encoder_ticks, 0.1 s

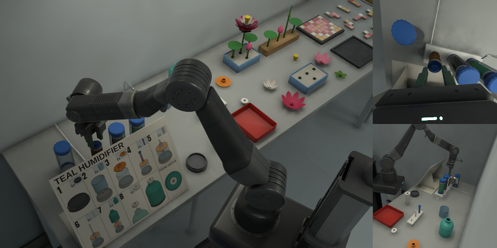R joints -17 44 68 0 68 -161, 635 110 174, 0 0 -100, -4 -100 0, 35. Torso joints 455. Base. Camera -10 719 1251, 29 -59 -75, -86 -51 6
1853,2551,2817,2049,2820,220,35,455,0,0,2048

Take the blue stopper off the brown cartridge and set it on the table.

1853,2559,2824,2049,2806,220,0,455,0,0,2048
